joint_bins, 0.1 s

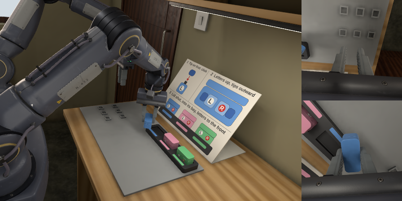R joints -19 57 6 69 -26 65 -22, 556 -14 76, -1 0 -100, -85 53 1, 30. L joints -2 33 14 86 -29 70 26, 507 165 170, 0 0 -100, 0 100 0, 20. Torso joints 440. Base. Camera 131 -673 531, 49 76 -43, 87 -48 13

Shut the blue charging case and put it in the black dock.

133 133 133 118 123 133 97 50 128 128 128 128 128 128 128 46 128 128 128 128
